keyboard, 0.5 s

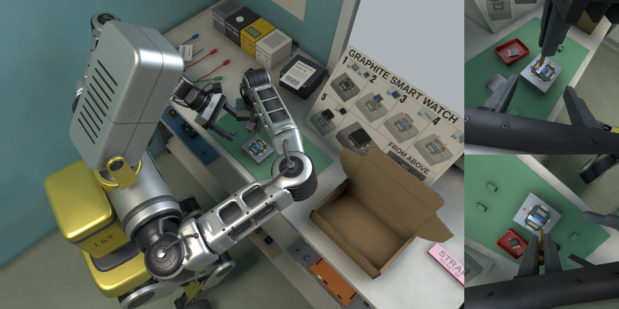R 26 892 606, -1 100 0, -100 -1 0, 8. L -37 913 627, 73 61 -29, -37 0 -93, 70. Base. Camera 1017, -4 86 50, 100 5 0

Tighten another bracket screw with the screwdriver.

R> a1 w1 e54 x8
